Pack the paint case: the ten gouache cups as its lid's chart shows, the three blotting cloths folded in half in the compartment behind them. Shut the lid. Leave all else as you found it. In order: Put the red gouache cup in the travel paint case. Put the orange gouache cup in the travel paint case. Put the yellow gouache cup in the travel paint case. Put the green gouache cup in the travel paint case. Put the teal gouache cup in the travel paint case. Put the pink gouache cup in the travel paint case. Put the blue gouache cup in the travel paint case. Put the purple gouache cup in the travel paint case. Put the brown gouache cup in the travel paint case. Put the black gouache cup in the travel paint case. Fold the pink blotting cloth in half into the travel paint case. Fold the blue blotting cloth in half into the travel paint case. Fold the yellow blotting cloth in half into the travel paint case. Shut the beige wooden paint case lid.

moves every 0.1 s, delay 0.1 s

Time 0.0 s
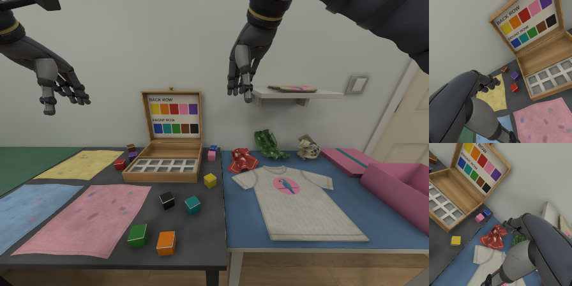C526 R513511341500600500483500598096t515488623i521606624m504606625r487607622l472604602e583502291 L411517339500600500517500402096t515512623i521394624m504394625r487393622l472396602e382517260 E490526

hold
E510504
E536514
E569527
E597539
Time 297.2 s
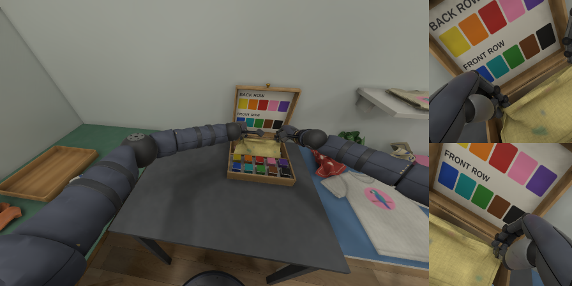C542 R578620388486593534509467594000t517546622i525557626m506555624r490543555l478542550e619568278 L535619394525593528477533408000t516434614i525455623m505461618r490457556l478458551e447571320 E505542

R501506508504500500500 L501506508503500499500
R501506508504500500500 L501506509504500499500
R501506508504500499500 L501506509504500499500
R502506508503500499500 L501506508504499499500
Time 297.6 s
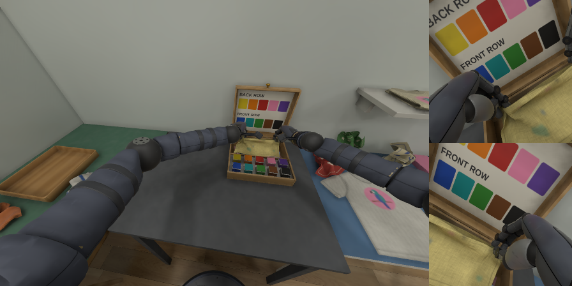C542 R578622391486591539509462592000t517546622i525557626m506555624r490543555l478542550e618571279 L536622398526591532478538410000t516434614i525455623m505461618r490457556l478458551e449573320 E505542

R501507507503500500500 L501507507503499499500
R501508506 L501508505502500499500
R501509504502500500500 L501508504
R500508503 L500508504501500500500
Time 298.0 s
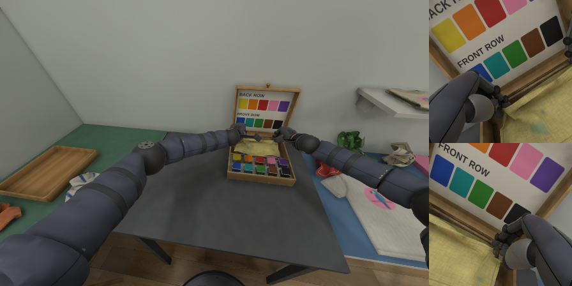C542 R579626394487589543509458590000t517546622i525557626m506555624r490543555l478542550e615575280 L537626401527590535479541411000t516434614i525455623m505461618r490457556l478458551e452577318 E505542

R500509502 L500508502
R500508502 L500509501501500500500
R500508501 L500509501
R500507501 L500507501
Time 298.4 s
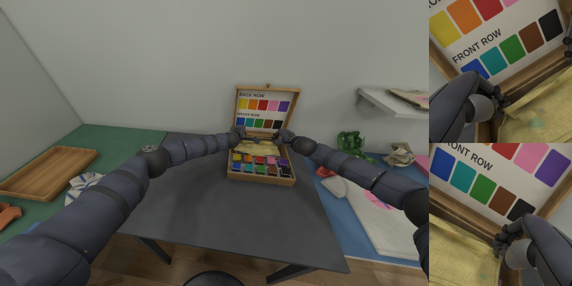C542 R579629395487589543509458590000t517546622i525557626m506555624r490543555l478542550e614578280 L537629402527589536478542412000t516434614i525455623m505461618r490457556l478458551e454579317 E505542

R500505501 L500505501
R500503501 L500503501
L500502500
hold
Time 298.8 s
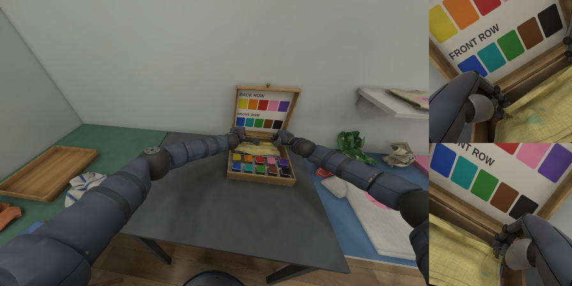C542 R579631396486589543509458590000t517546622i525557626m506555624r490543555l478542550e613579281 L537631402527589536478542412000t516434614i525455623m505461618r490457556l478458551e454580317 E505542

R500500499
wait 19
R500500500
hold
hold
hold
hold
Rl500500501 Lt502494496
Rt499502499i498497498m500500499r500499502 Lt501504501i496503498m500495502r500501502l500501501
Rt499488501i499506499m500508500r500499504l501498505 L500499499t499525508i498489501m500480506r500501504l501502505
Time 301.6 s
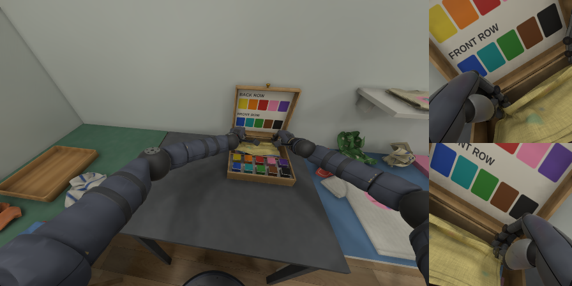C542 R579631395487589543509458590000t517546622i525557626m506555624r490543555l478542550e613579281 L537631402527589536478542412000t516434614i525455623m505461618r490457556l478458551e455580317 E505542

Rt498479502i499511500m501514501r500498508l501498507 Lt500533510i500478503m501474507r500503507
Rt499479502i500512500m501513501r500499505l501498506 Lt499540511i501478502m501473507r500502507l501501507
Rt499487501 Li501477503m501468510r500501505
Ri500503500m500505501r500500502l500500502 Lt499538513i501472503m501474510r500500502l500501502
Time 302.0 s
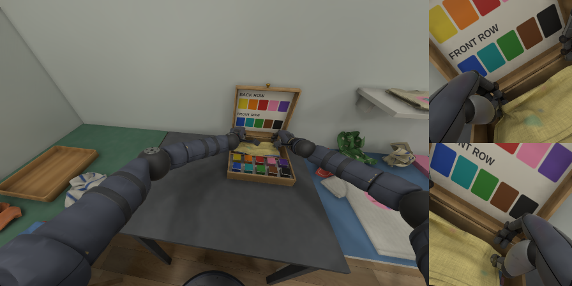C542 R579631395487589543509458590022t515529624i523567625m506565624r490541562l478539557e613579281 L537631402527589536478542412000t516435611i523450622m505459614r490460563l479461557e454580317 E505542

R500500500t500499500m500505501 Lt499539514i501468504m501471512r500500502l500500501
Rm500505502r500500502 Li501464505m502466513
Rm500505502r500500502 Li500461505m502461514
Rm500505502 Li499459505m503456514
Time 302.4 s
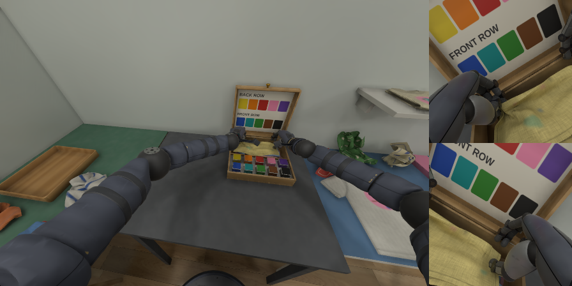C542 R579631395487589543509458590029t515524624i524570625m506568625r490541565l478539559e614579281 L537631402527589536478542412000t517435610i523447620m505458613r490460566l479461560e454580317 E505542

Rm500505502r500499501 Li498458504m502470512
Rm500506502 Lt499539514i500472506m501476511
Lt499519504i500501501m500497501
L499501502i500512501
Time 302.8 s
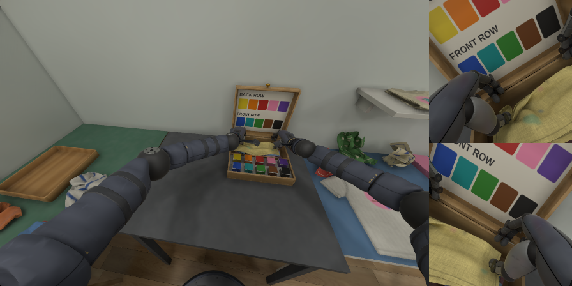C542 R579631395487589543509458590030t515524624i524570625m506569626r490540566l478539559e614579281 L537631402527589536478542412032t515473624i523419626m506432625r490460566l479461560e454580317 E505542

R499500500 L500501500i501512499
R499500499 L500501498i501509499e499497501
R500500498 L500501497i501508499
R500500498 L499500498i500503500
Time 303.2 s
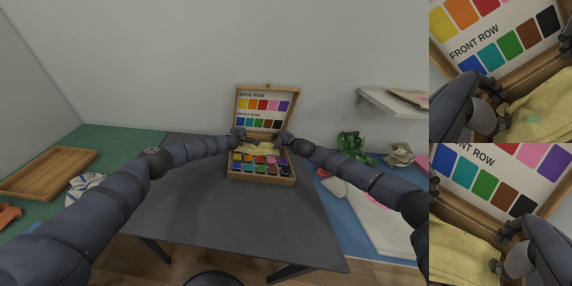C542 R579631395487589543509458590031t515524624i524570625m506571626r490540566l478539559e614579280 L537631401527589536478542412030t515476625i524430625m506431625r490460566l479461560e454580317 E505542

Rm500501500 L499499498i500500501
R499499498m500499499 L500499498i500499500
Rm500497499 L500499498
R500500498 L499500498
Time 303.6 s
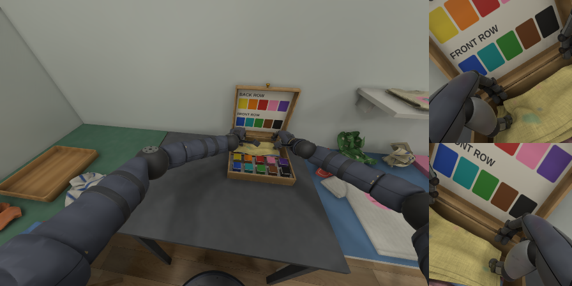C542 R579631394487589543509458590031t515524624i524570625m506572626r490540566l478539559e614579280 L537631400527589536478542412030t515476625i524431625m506431625r490460566l479461560e453579318 E505542

R500500497 L499500498
L500500498
R500499498m500499500 L500499498
R500499498 L500499498
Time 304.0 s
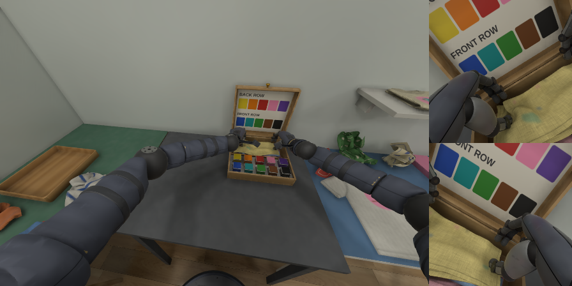C542 R579631393487589543509458590031t515524624i524570625m506570625r490540566l478539559e615579279 L536631400527589536478542412030t515475625i524431625m506431625r490460566l479461560e452580318 E505542

L499499498
R499500499
hold
hold
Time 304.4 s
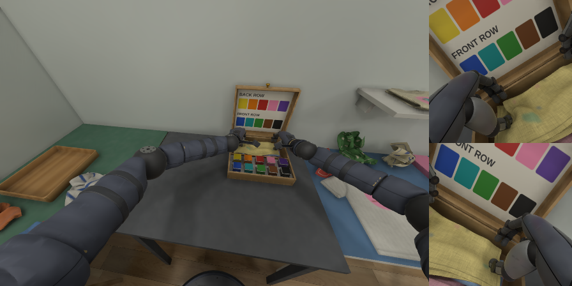C542 R579631393487589543509458590030t515524624i524570625m506569625r490540566l478539559e615579279 L536631399527589536478542412030t515475625i524431625m506431625r490460566l479461560e452580318 E505542

hold
R500498499 L500499499
R500496499t500499500m500501500 L500497499t500501500i500499500m500499500
R500494499499500500500 L500494499499500500500
R499492499i500501500 L500492499i500499500
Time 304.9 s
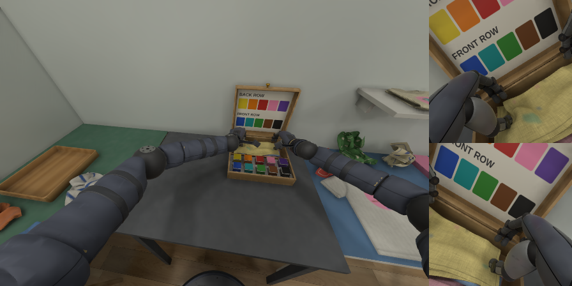C542 R579630392487589543509458590031t515524624i524570625m506570625r490540566l478539559e615579278 L536630399527589536478542412031t515476625i524430625m506430625r490460566l479461560e451579318 E505542

R499491499499500500500m500501500 L499491499499500500500t500501500
R500492499499500500500t500499500e503489500 L499492499499500500500i500499500m500499500
R500492499499500500500 L500492499498500501500t500501500
R500492498499500500500 L500492499
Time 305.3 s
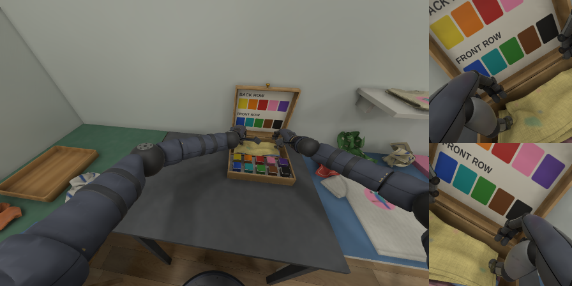C542 R579627392487590541509459591033t515523624i524571625m506571626r490540566l478539559e616575279 L536626398527590535478540411033t515477625i524429625m506429625r490460566l479461560e450577318 E505542

R500494499499500500500 L500493499
R500496500499500500500 L499496500
R499497500 L499498500
hold
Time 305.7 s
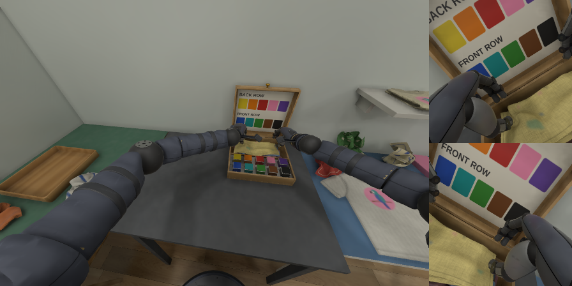C542 R579624392486591540509461592033t515523624i524571625m506571626r490540566l478539559e617573279 L536624398526591534478539411033t515477625i524429625m506429626r490460566l479461560e450575319 E505542

hold
hold
R500497498499500500500i500501500m500501500 L500497498499500500500t500501500i500499500
R500494496498501500500t500498500i500502500m500502500 L498493496497500500500t500502500i500498500m500498500
R499488494497501500500 L496487494496500501500
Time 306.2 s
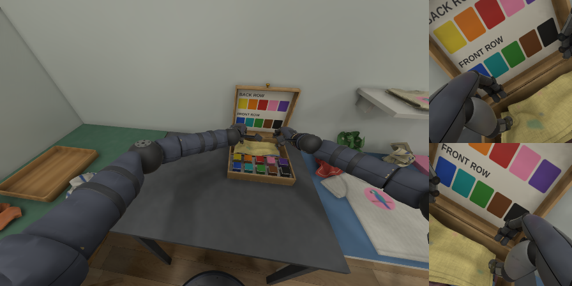C542 R579623391487591539510462592034t515522624i524572625m506572626r490540566l478539559e617571278 L536623397526591532478538410035t515478625i524428625m506428626r490460566l479461560e449574319 E505542

R498483491496501501500t500497500i500502500m500502499 L496483492495500502500t500503500i500498500m500498500
R498480489495501501500i500502500 L495480490494500502500t500502500e491480504
R498480489494501501500t500498500i500503500m500503500 L494480489493500502500t500502500i500498500m500498500
R498479489494502501500i500502500 L494479490493500502500
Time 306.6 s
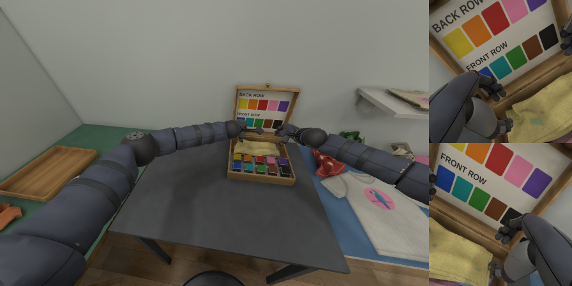C542 R578616387486593534511468594039t515520624i524574625m506574625r490540566l478539559e619567278 L534616394524594525477531408039t515480624i524426625m506426626r490460566l479461560e446569321 E505542

R498480489494502500500t500498500i500502500 L495480490494500502500t500502500i500498500m500497500
R498480490494501500500m500501500 L495480491494500502500t500502500i500498500
R498482490495501501500t501498500i500501500m500501500 L495482491494500502500t500502500
R499486492496501501500m500501500 L496486493495500502500
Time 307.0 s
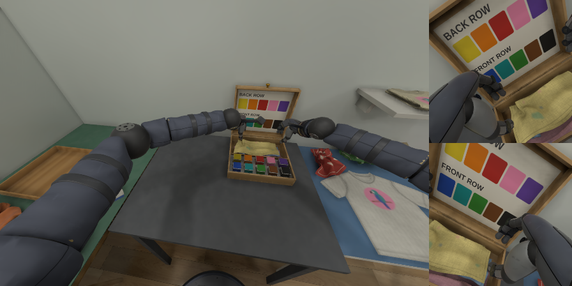C542 R577608382486596526514476596043t514518624i524576625m506576625r490540566l478539559e621561276 L531608389521596517477521405044t515482624i524424625m506423626r490460566l479461560e443563322 E505542

R499491495497501500500 L498492495
L499496499
L499499500
hold
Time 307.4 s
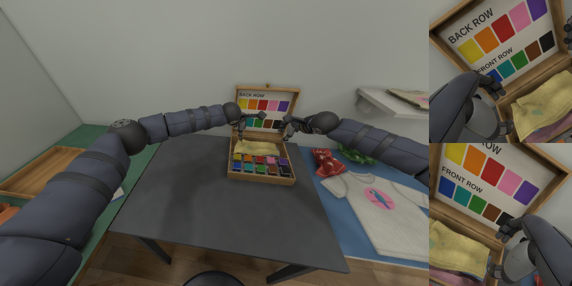C542 R577605380486596523515479597044t515517624i524576625m506577625r490540566l478539559e622559276 L530604387519597513476518404045t515483624i524424625m506423626r490460566l479461560e442560322 E505542

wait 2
Rt499497501i499505501m499496498
Rt500488502i497514502m499480487
Rt500479501i495523500m499472472
Rt500476498i494522497m500474459
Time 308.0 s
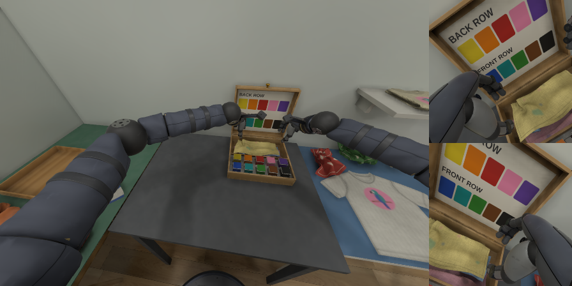C542 R577605380486596523515479597048t515513625i522583627m506569621r490540566l478539559e621559276 L530604387519597513476518404045t515483624i524424625m506423626r490460566l479461560e442560322 E505542

Rt500483497i494514497m501488465
Rm501496483
Rm500499493
Rm500500496
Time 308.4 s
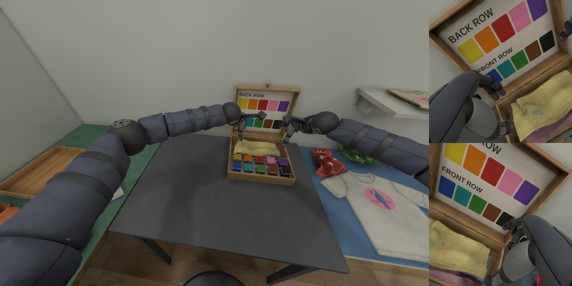C542 R577605380486596523515479597071t515489623i515605624m506544578r490540566l478539559e621559276 L530605387519597513476518404045t515483624i524424625m506423626r490460566l479461560e442560322 E505542

Rm500500497
hold
hold
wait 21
R500497500500501501500t500502501i500498501 L496498498
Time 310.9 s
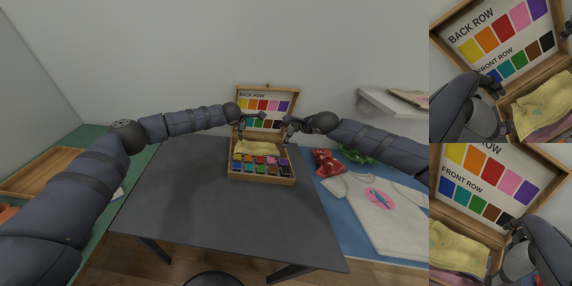C542 R577605380486596523515479597071t515488623i515605624m506544575r490540566l478539559e621559276 L530605387519597513476518404045t515483624i524424625m506423626r490460566l479461560e442560322 E505542

R500495499500502501500t500503501 L490496496
R500490498500504502500i500498501 L479493492500499501500
R499486498500507503500t500504501i500497501 L470491488500499502500e469489498
R498483497500509504500t500505501i500495501m500500499 L463488485500500502500
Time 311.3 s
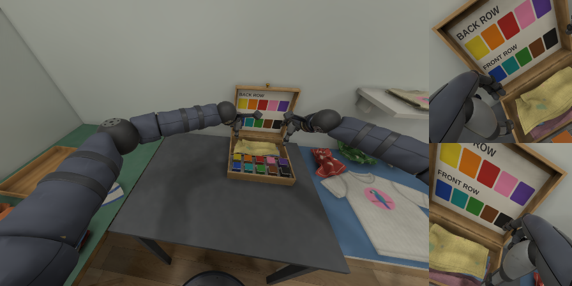C542 R577601380484596524522480595067t515491624i515603625m506544575r490540566l478539559e622558276 L522602384518597514477518404045t515483624i524424625m506423626r490460566l479461560e433557322 E505542

R498482497500509505500t500515503i500485503m500500497r500501498l501500498 L458487483500500502500
R498479498500511506500t500503500i500496500m501500500r499500500l501500500 L457487482500499503500
R497479498501512506500t500509501i500492501m500500499r500500499l500500499 L457489482500499503500
R495479500503513507500t500495498i500503498m500500502r500500501l500500501e497492503 L461492483500499503500e463493487
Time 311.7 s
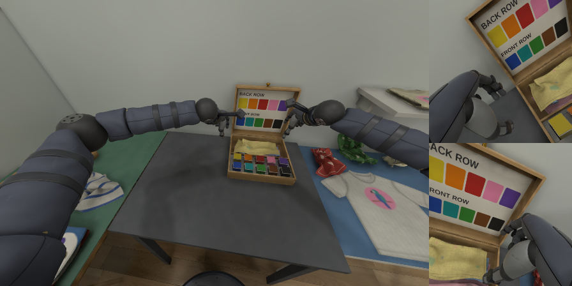C542 R576592379480594527539482590053t515501626i515593626m507544573r490540565l479539558e622555276 L504596377514598515477518404045t515483624i524424625m506423626r490460566l479461560e415554318 E505542

R494481501504514509500t500499499i500499499l500500501 L464495485500498503500e468494487
R493481501504514509500t500499499m500500501 L468497486500498503500e474495488
R493483501504514509500t500503500i500497500 L471499487500498502500e477496488
R492482502505514509500t500503500 L472499488500497502500
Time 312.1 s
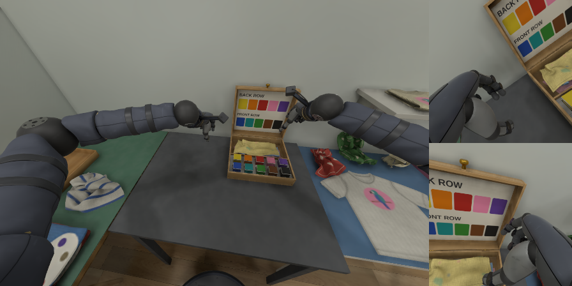C542 R573585380476590536556483581053t515500625i515592625m506544574r490540566l479539559e621554277 L491596371511598516479518404045t515483624i524424625m506423626r490460566l479461560e405553314 E505542

R493483502504514509500t500503500i500496500 L472499488500497503500
R492482502504514509500t500503500 L472498488500498503500
R492482502505514509500t500503500i500496500 L473499488500498503500
R492482503505514508500t500503500 L475499488500498502500
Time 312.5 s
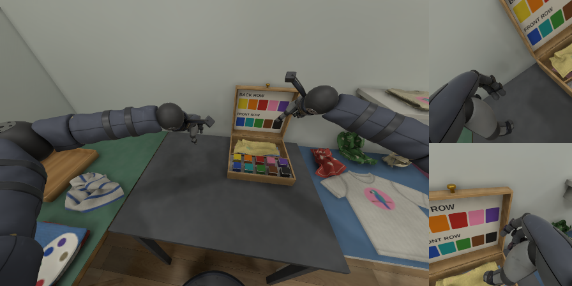C542 R570576381472582550576487563046t515504625i515587625m506544574r490540566l479539559e617553282 L477595365506598517483517403045t515483624i524424625m506423626r490460566l479461560e393552306 E505542

R491482503505514508500t500503500i500496500 L477499490500498502500
R491482505506515507500t500503500 L482499492500498502500
R491482506506515506500t500503500i500496500 L486499494
R490482507506515505500 L491499496
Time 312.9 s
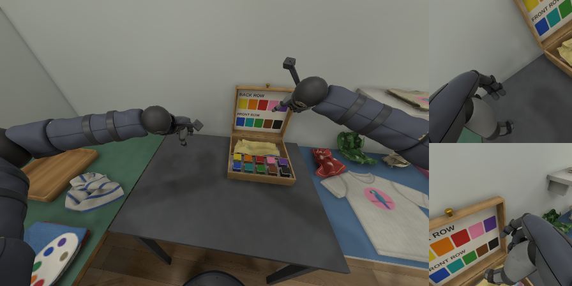C542 R566569383475576561588491547041t515507625i515584625m506544574r490540566l479539559e613552286 L470595362504598517485517403045t515483624i524424625m506423626r490460566l479461560e388552302 E505542

R490482508506515505500t500503500i500497500 L494500498
R490481509507515505500 L497500499500499501500
R490481509507516504500t500503500i500497500
R490482509506516504500t500503500e473484517 L500500500500500500500
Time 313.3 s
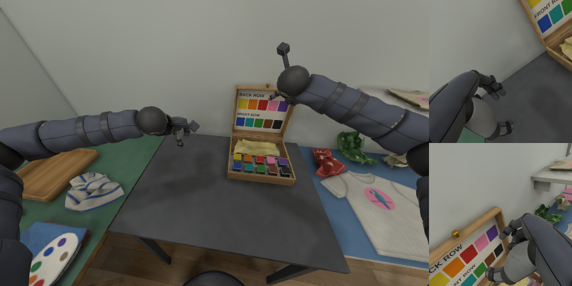C542 R562559388487567573597495522036t515511625i515580625m506544574r490540566l479539559e602549296 L467595361502598517485517403045t515483624i524424625m506423626r490460566l479461560e386552300 E505542

R489482510506515504500t500503500i500496500e473480515 Le499496498
R490483514507515503500t500504500e470479514
R491487518507515502500t500504500i500497500e467482514
R494493523507514501500t500504500e465485513
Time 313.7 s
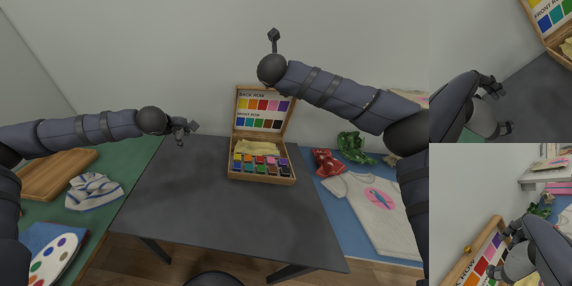C542 R558552394502559581600499499030t515515625i515576626m506544574r490540566l479539559e589540302 L467594361503598517485517403045t515483624i524424625m506423626r490460566l479461560e386551300 E505542

R497499526506512501500t500504500i500498500e465486511
R499501521504508500500t500507499i500492499m500500499r500500499l500500499e472491508
R499500513503505500500t500502500i500499500m499500500r500500501l501500500e481493504
R500500505m500500501r500500501e491497502
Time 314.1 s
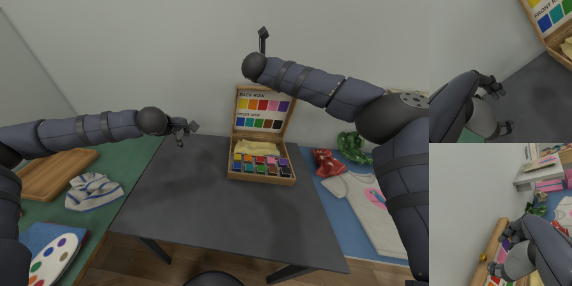C542 R558552403513553584599500485022t515521624i515571625m506543574r490540566l479539559e577536306 L467595361503599517485517403045t515483624i524424625m506423626r490460566l479461560e386551300 E505542

Rm500500501l500500501
hold
hold
R500501501
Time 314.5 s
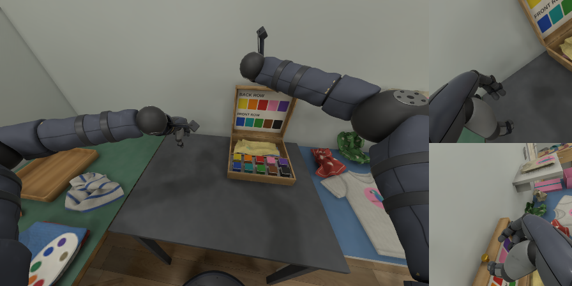C542 R558552404513553584599500485024t515519625i515574625m506543575r490540567l478539560e576535306 L467594361503598517485517403045t515483624i524424625m506423626r490460566l479461560e386551300 E505542

R500502503t500501500i500499500r500500499
R500504506
R501506508t500502500
R501508511i500499500
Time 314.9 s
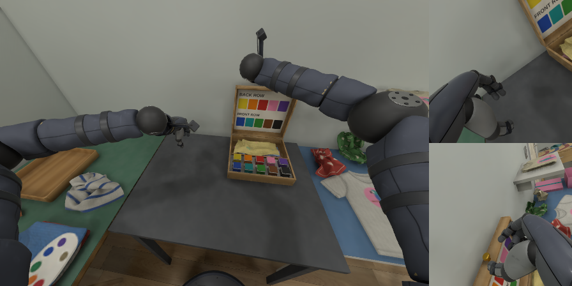C542 R558553406513553584599500485023t515520625i515573625m506543575r490540566l478539560e574537307 L467594361503598517485517403045t515483624i524424625m506423626r490460566l479461560e386551300 E505542

R501509512t500502500
R501509512t500506499i500494499m500500499l501500499
R501509512t500502500i500498500l501500500
R501508511t500505499i500496499l500500499
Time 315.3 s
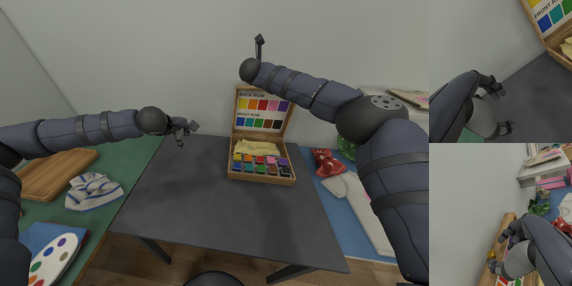C542 R559557411513553584599500485018t515524624i515570625m506543574r490540566l479539559e571539308 L467594361503598517485517403045t515483624i524424625m506423626r490460566l479461560e386551300 E505542

R501507509t500499500i500501500m500500501l500499500
R501504506
R501502504l500500501
hold
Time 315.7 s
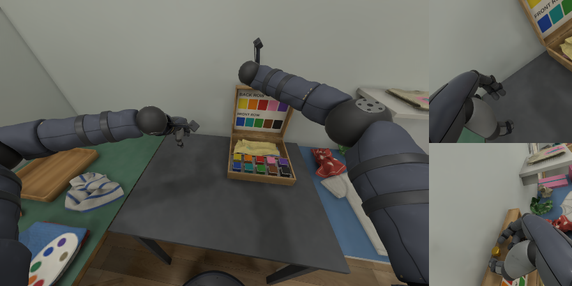C542 R559560414513553584599500485018t515524624i516570625m506543574r490540566l479539559e567541309 L467595361503598517485517403045t515483624i524424625m506423626r490460566l479461560e386551300 E505542

Rt500499500
hold
R500500500
Rt500504500i500497500
Rt500505500i499497500
Ri500497500
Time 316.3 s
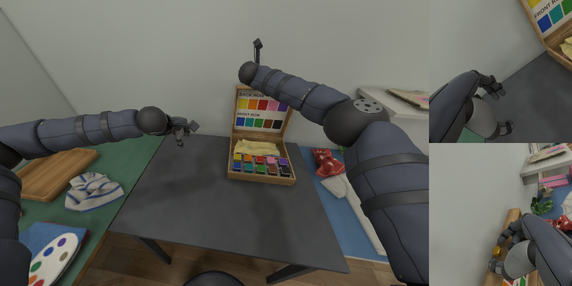C542 R559560415513553584599500485016t515525624i516569625m506543575r490540566l478539560e567541309 L467594361503598517485517403045t515483624i524424625m506423626r490460566l479461560e386551300 E505542

Rt500504500i500496500
Rt500504500i500496500
Ri500496500
Rt500503500i500496500
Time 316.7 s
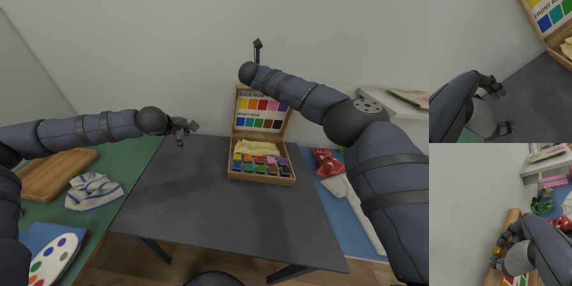C542 R559560415513553584599500485008t515531624i515565625m506543575r490540566l478539560e567541309 L467594361503598517485517403045t515483624i524424625m506423626r490460566l479461560e386551300 E505542

Rt500504500i500496500
Ri500496500
Rt500501500i500499500
Rt500509497i501490497m500500498r500500499l500500498
Rt501519493i503481493m500500497r500500497l501500497
Rt502525490i504476490m500500497
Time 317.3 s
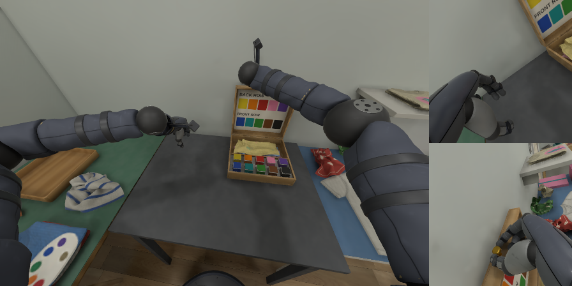C542 R559560415513553584599500485005t515533624i515562625m506543574r490540566l478539560e567541309 L467594361503598517485517403045t515483624i524424625m506423626r490460566l479461560e386551300 E505542

Rm500500497r500500497l501501497
Rt502524490i504476490m500500497r500500497
Rm500500497l500500498
Rm500500497r500500497l500500498
